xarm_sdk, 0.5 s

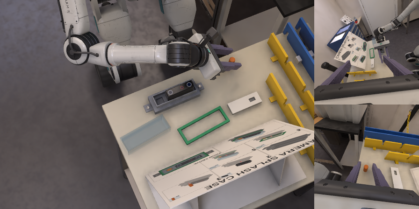R 429 139 49, -6 73 -68, 100 8 0, 44. L 456 283 316, 39 -75 -54, -92 -25 -32, 128. Base. Camera 985 -316 1359, -35 14 -93, 33 94 1
right.set_servo_cartesian([428.7, 139.3, 48.6, -179.7, -47.0, 94.6])
right.set_gripper_position(292)
left.set_servo_cartesian([455.9, 282.9, 316.3, -149.5, -51.2, -99.5])
left.set_gripper_position(850)
base.move(0.0, 0.0, 0.0)

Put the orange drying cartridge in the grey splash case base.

right.set_servo_cartesian([428.2, 141.3, 44.7, -180.2, -47.0, 94.5])
right.set_gripper_position(26)
left.set_servo_cartesian([455.8, 282.7, 316.5, -149.5, -51.2, -99.6])
